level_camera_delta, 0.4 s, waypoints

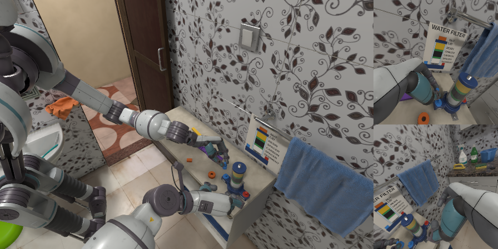R 107 647 385, 40 64 66, 86 -1 -51, 29, tips 24 24 134, 24 92 136, 8 54 93. L 142 758 604, 47 69 -55, -76 1 -65, 0, tips 21 -46 153, 25 -71 154, 9 -56 78. Base. Camera 1616, -2 66 75, 100 3 0

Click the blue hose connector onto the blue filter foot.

R500500500500500500501t500500500i500499500m500500500 L510509477500506500501t503483494i502516494m500500500 B500500500
